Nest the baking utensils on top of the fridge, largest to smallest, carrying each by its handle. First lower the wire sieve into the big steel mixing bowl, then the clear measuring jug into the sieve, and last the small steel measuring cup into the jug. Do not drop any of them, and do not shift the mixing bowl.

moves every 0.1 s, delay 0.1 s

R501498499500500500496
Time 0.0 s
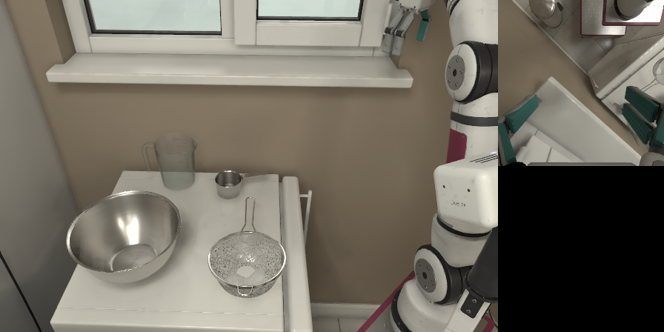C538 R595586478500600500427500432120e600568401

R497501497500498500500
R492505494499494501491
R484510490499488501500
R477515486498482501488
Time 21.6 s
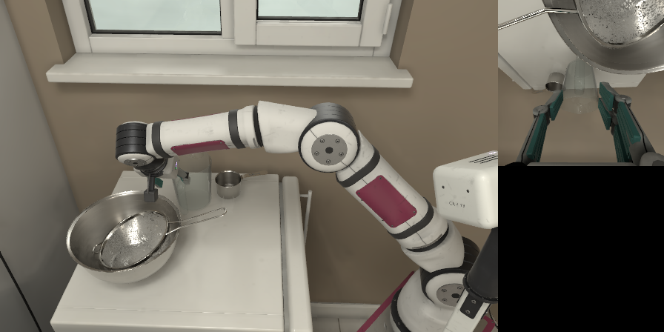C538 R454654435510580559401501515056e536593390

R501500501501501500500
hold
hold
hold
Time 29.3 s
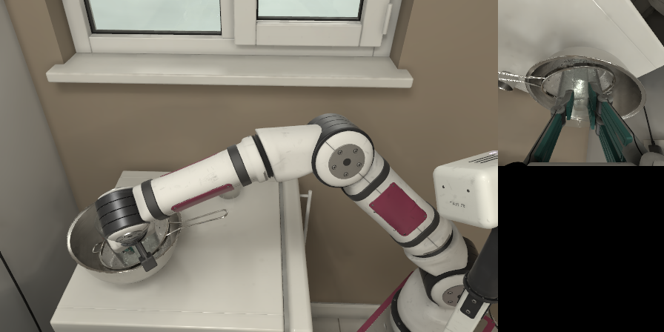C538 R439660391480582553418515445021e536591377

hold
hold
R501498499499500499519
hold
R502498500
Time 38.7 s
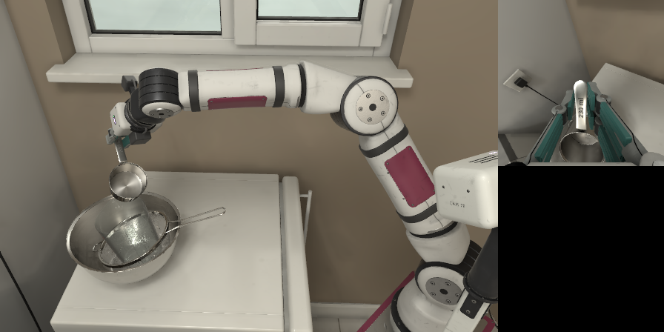C538 R428617426443567548577524559018e552584402

R470488476511481497500
R473495478511481497500
R481508483511483498500
R490520488510487499500
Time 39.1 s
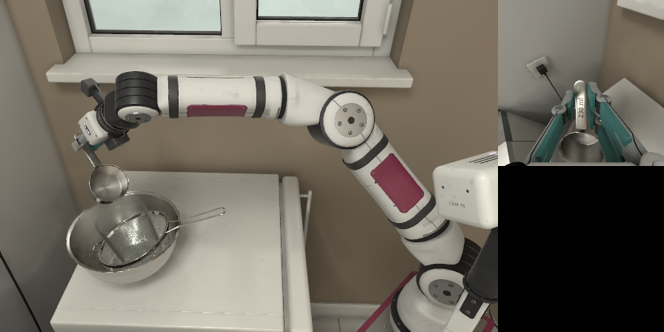C538 R415615416434563541558508581018e542590400

R498521493506492499500
R503515498503496499500
R504507501
R503501500
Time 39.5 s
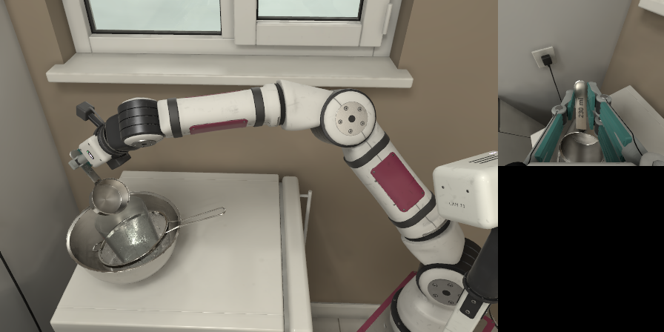C538 R413624414430560539549500587018e543590401

hold
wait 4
R503497501
hold
hold
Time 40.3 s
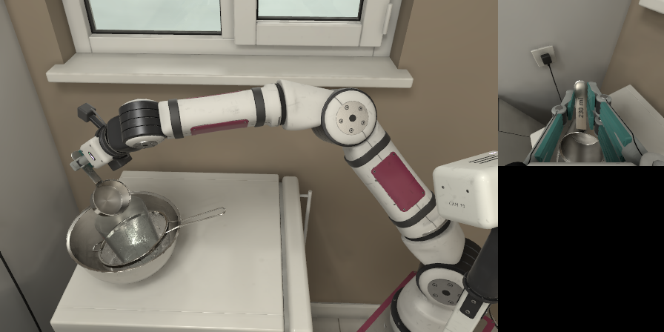C538 R414624414431560539549500587018e544590401

hold
R503505500500500501500
R505513500501499502500
R508522501501499502500e508496506
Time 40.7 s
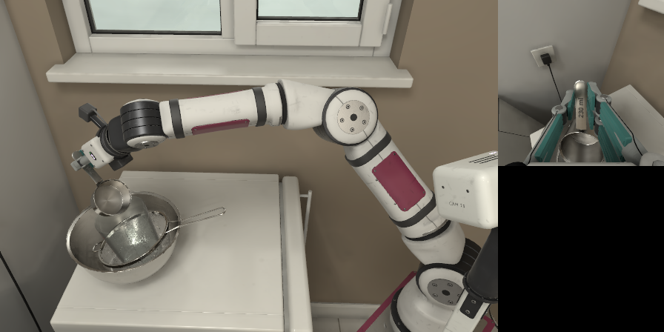C538 R414625414430560539549500587018e544589402

R510527501
R510533501
R509532500
R509532500
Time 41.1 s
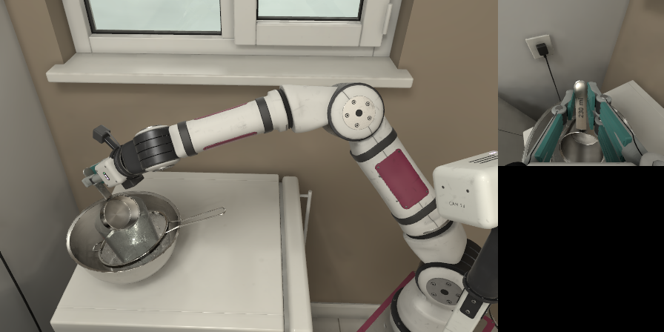C538 R417638414429558539548500587018e547588403

R508529499
R508525500500500500500
R507520499
R506515499
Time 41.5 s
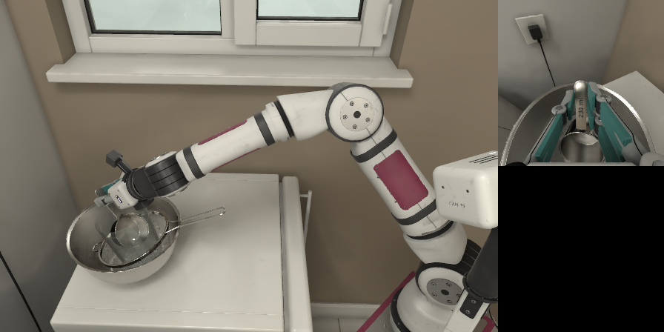C538 R420652415429558539548500587018e547588403

R504512499
R504510500
R503507500
R503503500
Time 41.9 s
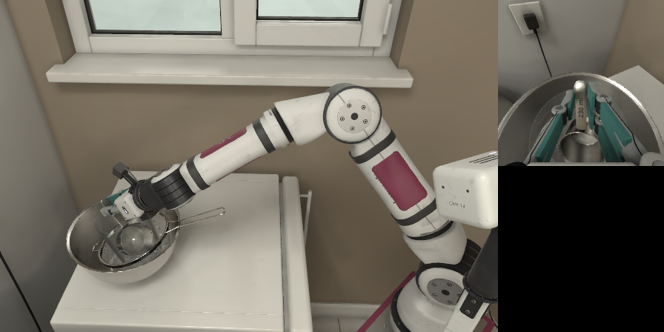C538 R422659414429558539548500588018e546588403

hold
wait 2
R501498500
R501500500
R502501500
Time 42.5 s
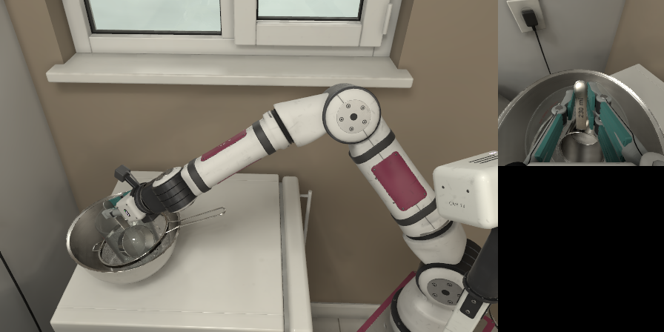C538 R422660414429559539548500587018e546589403

R501498500
R501497500
hold
hold
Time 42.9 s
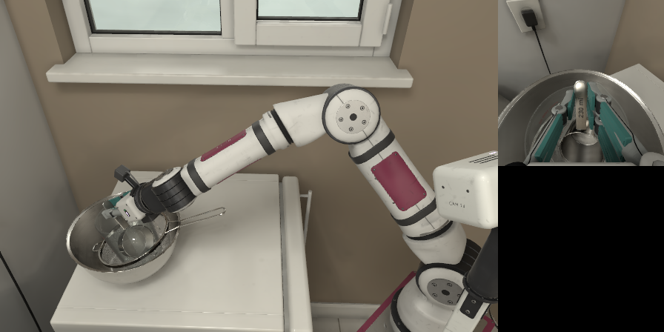C538 R422660414429559539548501587018e546589403

hold
hold
R502498500500500501514
hold
hold
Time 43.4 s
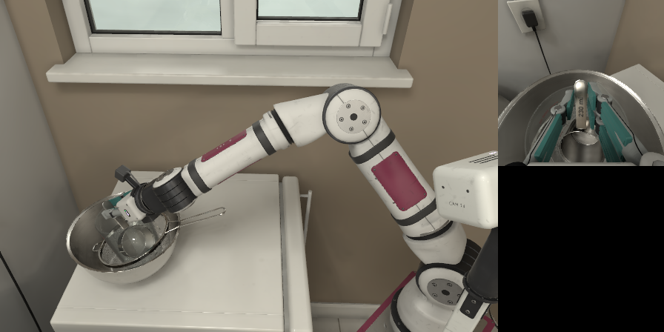C538 R422660414429558539548501587028e546588403

hold
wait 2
R502491498
R504483497500500500503
R508472494
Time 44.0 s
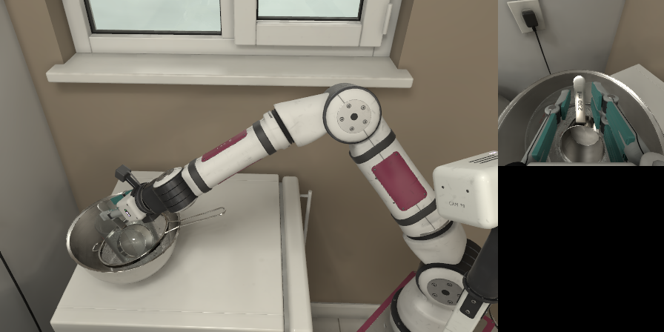C538 R422659414428558539548501588032e547588402

R510465492500500500518
R514459489
R517458489500500500518
R518460488
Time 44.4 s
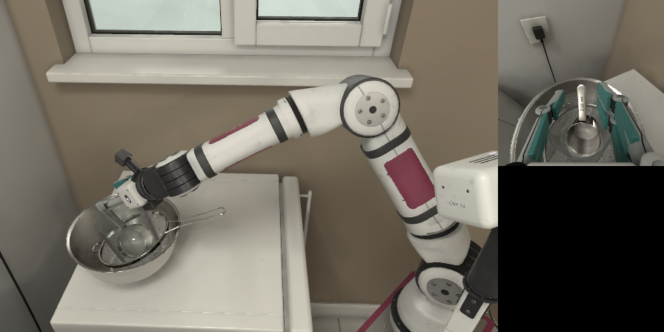C538 R426646411428558539548501587050e553582399

R516466490500500499508
R512475492
R508483495
R504491498
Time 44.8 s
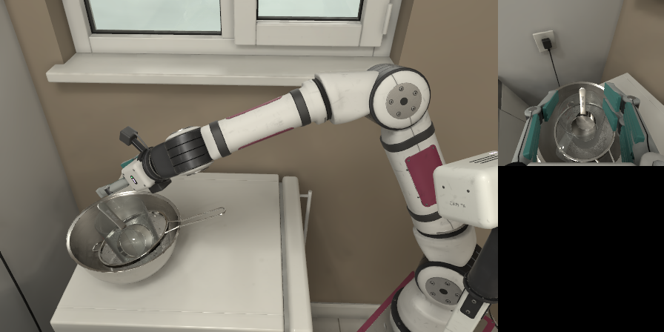C538 R432631407429558539548501588070e562576396

hold
R501498500
hold
hold
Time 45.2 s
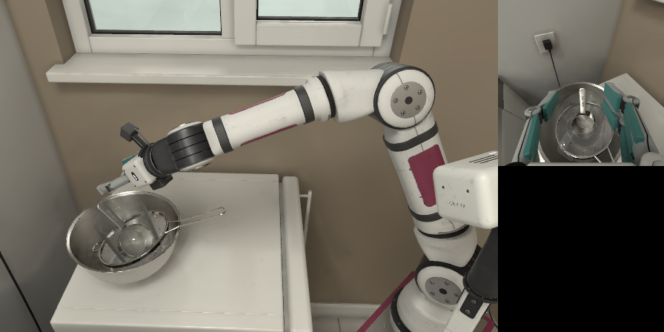C538 R433629406429558539548501588070e563576395

hold
hold
hold
hold
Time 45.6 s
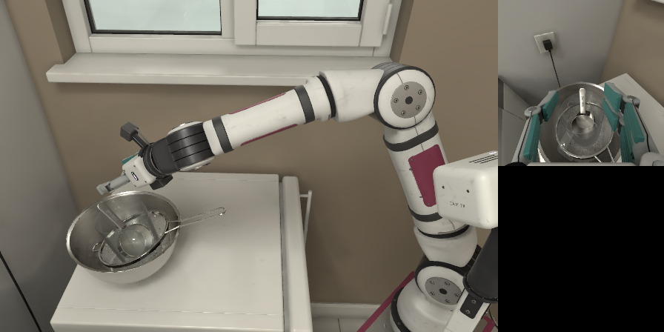C538 R433629406429558539548501588070e563576395

hold
hold
hold
hold
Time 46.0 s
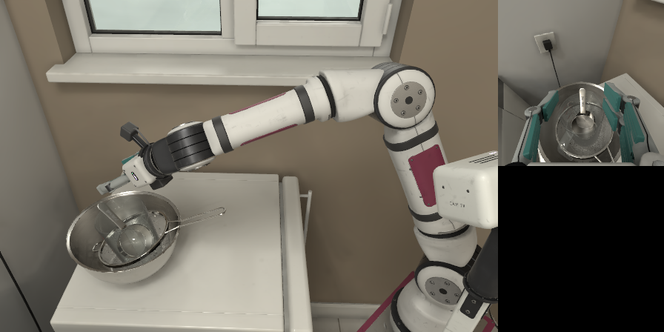C538 R433629406429558539548501588070e563576395

done
